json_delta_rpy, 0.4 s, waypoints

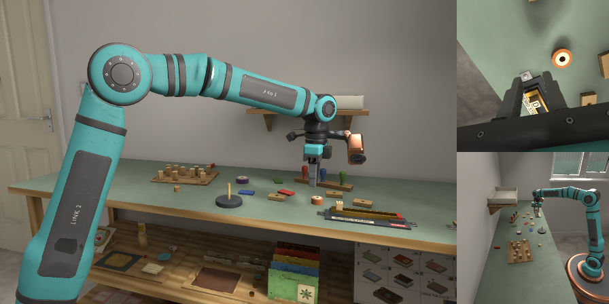R 527 -581 893, 0 0 -100, 96 -27 0, 30. Base. Camera -366 -519 1163, 95 22 -20, 23 -97 -1

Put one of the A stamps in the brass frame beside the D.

{"arm": {"position": {"x": 79.7, "y": 174.7, "z": 7.5}, "rotation": {"roll": 0.4, "pitch": -0.1, "yaw": -23.5}}, "base": {"forward": -0.1, "left": 0.0, "turn_left": 0.0}}
